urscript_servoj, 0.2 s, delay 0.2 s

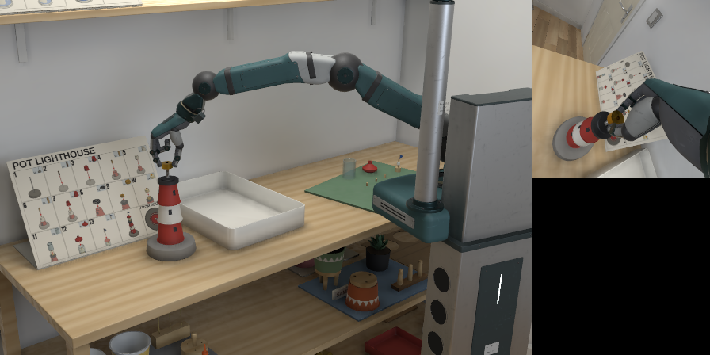R joints -62 52 50 41 -1, 408 674 263, 1 -1 -100, 46 89 0, 14, tips 16 26 124, 15 66 125, 6 45 63. Torso joints 610. Base. Camera -1275 1140 833, 86 -39 -33, -41 -91 0
servoj([-1.0750, 0.9089, 0.8811, 0.7090, -0.0230])
rq_move(217)
set_thumb([0.016, 0.026, 0.124])
set_index([0.015, 0.066, 0.125])
set_middle([0.006, 0.045, 0.063])
set_torso([0.610])
set_base([0.000, 0.000, 0.0000])

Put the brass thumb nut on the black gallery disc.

servoj([-1.0743, 0.9106, 0.9039, 0.6825, -0.0268])
rq_move(254)
set_thumb([0.016, 0.037, 0.121])
set_index([0.016, 0.056, 0.123])
set_base([0.000, 0.000, -0.0005])
